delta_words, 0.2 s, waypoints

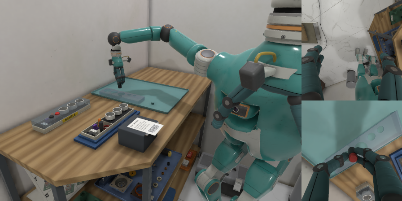R -172 371 1045, 7 100 -2, 51 -5 -86, 12, tips 0 -15 145, 12 15 147, -12 14 146. L 164 174 230, 0 100 0, -53 0 85, 126, tips 0 75 145, 12 -74 147, -12 -74 147. Base. Camera 462, 1 42 91, 100 -3 0

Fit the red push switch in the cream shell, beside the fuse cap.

R left 1 up 4 near 49 ccw 9 close 12t500505498i500497498m500496499 B500500500
